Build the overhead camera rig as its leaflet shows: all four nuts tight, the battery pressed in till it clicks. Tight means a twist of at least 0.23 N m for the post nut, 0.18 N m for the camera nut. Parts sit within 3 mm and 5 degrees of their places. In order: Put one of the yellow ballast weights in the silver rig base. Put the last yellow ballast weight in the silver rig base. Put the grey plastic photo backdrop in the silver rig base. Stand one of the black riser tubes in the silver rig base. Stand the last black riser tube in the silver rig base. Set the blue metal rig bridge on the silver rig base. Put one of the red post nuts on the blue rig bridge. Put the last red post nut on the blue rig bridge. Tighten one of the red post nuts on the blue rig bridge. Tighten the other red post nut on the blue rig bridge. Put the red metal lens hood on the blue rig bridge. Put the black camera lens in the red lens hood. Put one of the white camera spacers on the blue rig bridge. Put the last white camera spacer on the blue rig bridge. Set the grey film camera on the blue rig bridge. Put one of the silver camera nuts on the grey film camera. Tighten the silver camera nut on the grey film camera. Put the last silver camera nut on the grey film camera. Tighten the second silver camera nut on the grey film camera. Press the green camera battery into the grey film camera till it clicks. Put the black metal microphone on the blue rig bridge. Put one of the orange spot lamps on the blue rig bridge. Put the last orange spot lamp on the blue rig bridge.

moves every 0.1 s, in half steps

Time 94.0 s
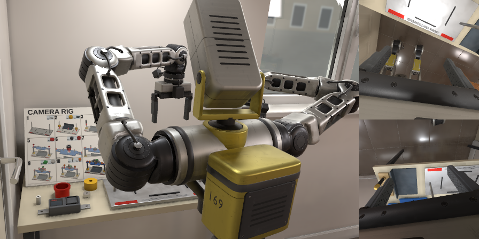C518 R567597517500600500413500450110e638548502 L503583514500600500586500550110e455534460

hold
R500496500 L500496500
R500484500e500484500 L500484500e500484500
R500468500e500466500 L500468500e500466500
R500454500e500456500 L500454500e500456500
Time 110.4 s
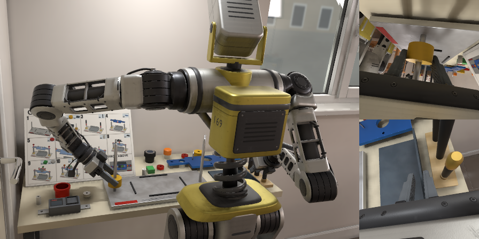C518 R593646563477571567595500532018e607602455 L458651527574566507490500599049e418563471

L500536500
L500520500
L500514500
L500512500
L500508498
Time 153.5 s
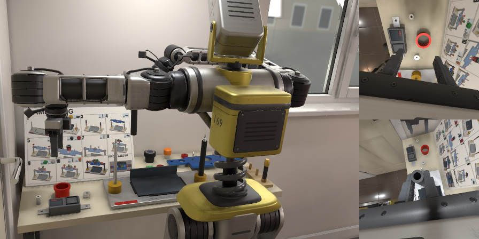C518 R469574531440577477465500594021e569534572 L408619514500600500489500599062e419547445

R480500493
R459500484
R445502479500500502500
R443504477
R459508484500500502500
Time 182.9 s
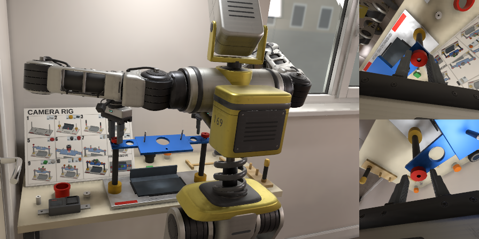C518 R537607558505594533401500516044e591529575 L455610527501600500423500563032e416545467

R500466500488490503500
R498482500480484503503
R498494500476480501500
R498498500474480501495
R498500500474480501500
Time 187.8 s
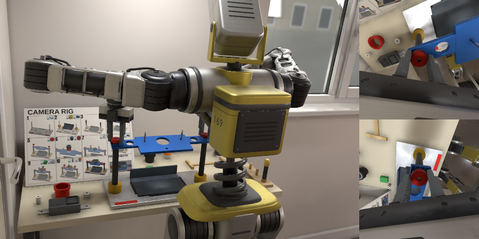C518 R537611557500600500565500424033e604533576 L456611527501600501596499472032e416544467

R500500500500514500515 L498500498500506500514
R500500500500462500506 L498500498500456500507
R500500500500418500500 L498500498498412500500
R500500500500402500500 L500500500498396500500
R500500500500400500500e500498500 L500500500500394500500
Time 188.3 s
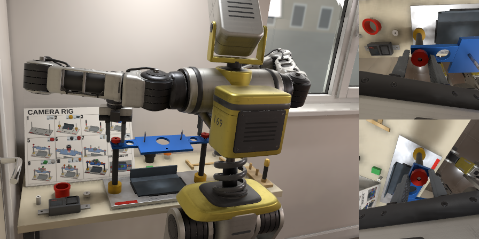C518 R537611557500600500590500457039e604534576 L455611527501600500598499520039e416545467

R500500500500398500500 L500500500500394500500
R498500500500398500500 L500500500500392500500e502496504
R500502500500400500500 L500500502500392500500
R500500500502400500500 L500500502500394500500
R500500500502400500500e500498500 L500500500498394498500
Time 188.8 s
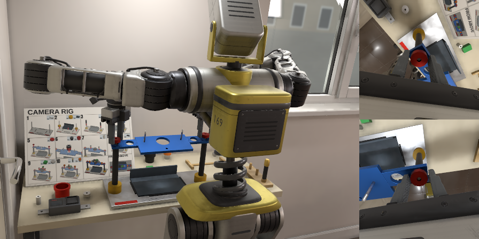C518 R537611557500600500587500550039e604535576 L455611527500600500534499594039e416545467

R500500500500398500500 L500500500500392498500
R500500500500398500500 L500500500500392500500
R500500500500400500500 L502500500498394500500e500498502
R500500500500400500500 L500500500500394500500
R500500500500400500500e502498500 L500500500500392500500
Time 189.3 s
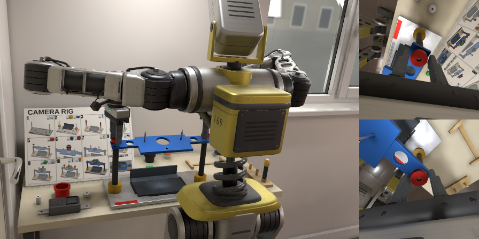C518 R537611557500600500509500600039e604535576 L455611527501600500438500578039e416545467

R500500500500400500500 L500500500500392500500
R500500500500398500500 L500500500500394500500e502496502
R500500500500398500500 L500500500500394500500
R500500500500400500500 L502500500500394500500
R500500500500400500500e500498500 L500500500498394498500
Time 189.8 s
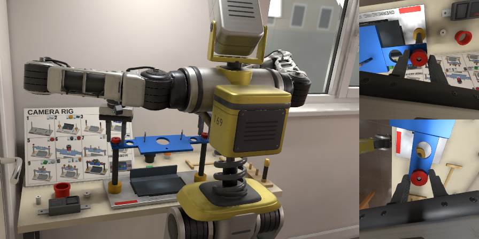C518 R537611557500600500423500564039e605536576 L456611527500600501401500488039e416545467

R500500500500400500500 L500500500500392498500
R500500500500400500500 L500500500500392500500
R500500500500400500500 L500500500498394500500
R500500500502398500500e500496500 L500500502498394500500e502494504
R500500500502406500500 L500500500500400500500
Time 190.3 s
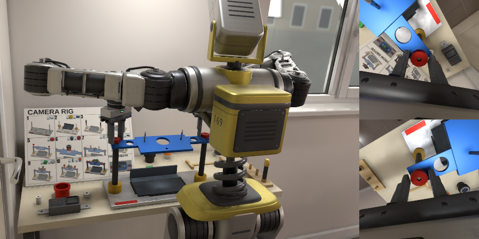C518 R537611557500600500401500483039e605536576 L456611527501600500449501414039e416545467

R500500500500442500500 L500500500500438500500
hold
R500500500500498500500 L500500500500498500500
L500500500500500500500
hold
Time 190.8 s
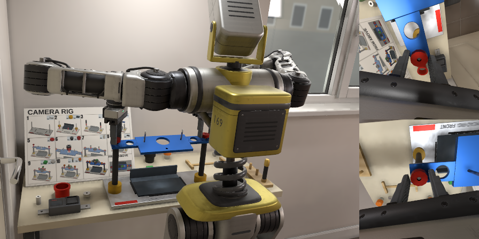C518 R537611557499600500413500450039e605536576 L456611527501600500485500401039e416545467

R500500500500506500490 L500500500500508500490
R500500500500542500500 L500500500500546500500
R500500500500582500500 L500500500502586500500
R500500500500598500500e500496500 L500500500502602500500
R500500500498600500500 L500500500500606500495
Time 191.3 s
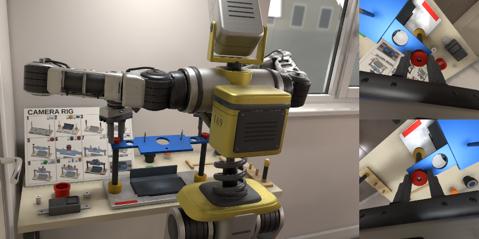C518 R537611557500600500400500508033e604536576 L456611527501600500429501430033e416546467

R500500500498602500495 L500500500500608500500e502492504
R500500500500602500500 L500500500502608500500
R500500500500600500500e500496500 L500500500502608500500
R500500500500600500500 L500500500500606500500
R500500500500602500500 L500500500500606502500
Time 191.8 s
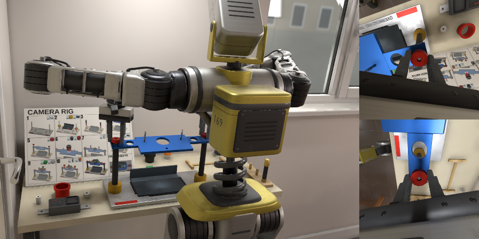C518 R537611557500600500449500586032e604535576 L456611527501600500403501524033e416545467

R500500500500602500500e500498500 L500500500502608502500
R500500500500600500500 L500500500502608500500
R500500500500600500500 L500500500500606500500
R500500500500600500500e500496500 L500500500500606500500
R500500500498602500500 L500500500502608500500
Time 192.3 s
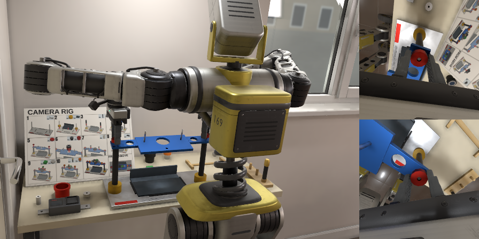C518 R537611557500600500533500595032e604535576 L456611527501600500460500592033e416545467

R500500500500602500500 L500500500502608500500e502492500
R500500500500600500500e500498500 L500500500500606500500
R500500500500600502500 L500500500500606500500
R500500500500602500500e500496500 L500500500502608500500
R500500500500602500500 L500500500502608502500
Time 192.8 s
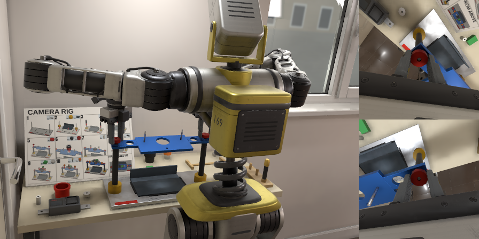C518 R537611557500600500598500518032e604535576 L456611527501600500565499576033e416544467

R500500500500600500500 L500500500502608500500
R500500500500600500500e500496500 L500500500500606500500
R500500500500602500500 L500500500500606500500
R500500500500602500500 L500500500500608500500
R500500500500594502500e496496498 L500500500500600502500
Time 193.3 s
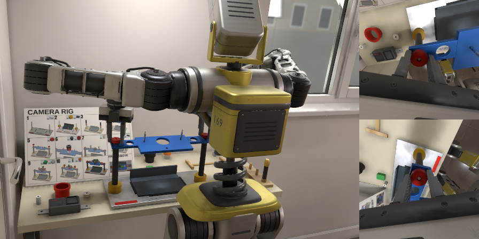C518 R537611557500600500571500430032e604534576 L456611527501600500599499485033e416545467

R500500500500558502500 L500500502500562500500
R500500500500512500515 L500500502500514500514
R500500500500460500507 L500500502502458500506
R498500500500420500500 L500500500500414500500e500496498
R500500500500402500500 L500500498500396500500
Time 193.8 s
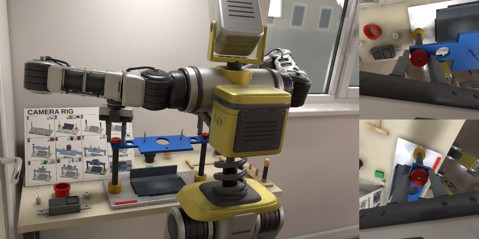C518 R537611557500600500586500449039e604534576 L456611527500600500599500510039e416544467

R500500500500398500500 L500500500500394500500
R500500500500400500500 L500500500500394498500
R500500500502400500500e500498500 L500500500500392498500e502496498
R500500500502400500500 L500500500498392500500
R500500500500400500500 L500498500498394500500
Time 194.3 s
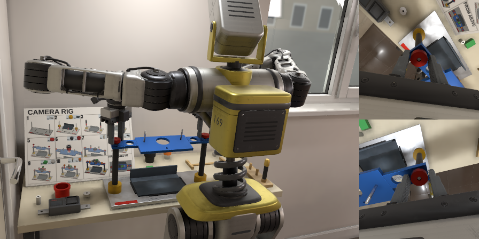C518 R537611557500600500591500541039e604535576 L456611527500600500543500590039e416544467

R500500500500398500500 L500500500500394500500
R500500500500398500500e502498500 L500500500500392500500
R500500500500400500500 L500500500500392500500
R500500500500400500500 L500500500500394500500
R500500500500400500500 L500500500500394498500e502494498
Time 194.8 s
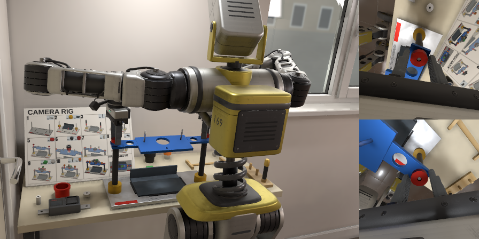C518 R537611557499600500518500598039e604535576 L456611527500600500446500584039e416545467

R500500500500400500500 L500500500500392498500
R500500500500398500500e500498500 L500500500500392500500
R500500502500398500500 L500500500498394500500
R500500500502400500500 L500500500500394500500
R500500500500400500500e500498500 L500500500500394500500
